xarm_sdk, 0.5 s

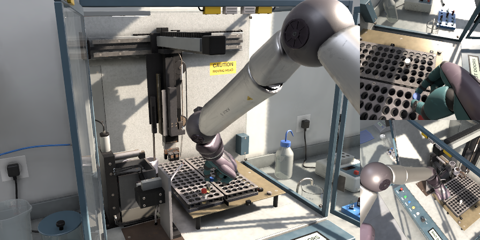R 509 475 71, 25 46 -85, 59 -77 -24, 3, tips 16 34 124, 16 59 126, 7 45 63, -11 43 56, -22 42 51. Camera -308 236 496, 89 36 -28, 37 -93 -3
arm.set_servo_cartesian([509.2, 474.7, 71.4, -164.4, -27.7, 29.8])
arm.set_gripper_position(28)
arm.move_thumb(15.5, 33.6, 124.0)
arm.move_index(15.7, 58.6, 125.5)
arm.move_middle(6.5, 44.9, 62.8)
arm.move_ring(-10.6, 42.7, 55.8)
arm.move_little(-22.1, 41.7, 50.6)

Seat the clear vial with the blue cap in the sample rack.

arm.set_servo_cartesian([502.0, 481.4, 63.5, -176.9, -29.3, 35.9])
arm.set_gripper_position(0)
arm.move_thumb(16.6, 42.6, 121.2)
arm.move_index(17.2, 49.7, 122.6)
arm.move_middle(6.5, 44.9, 62.9)
arm.move_ring(-10.3, 42.6, 56.0)
arm.move_little(-21.3, 40.9, 51.2)
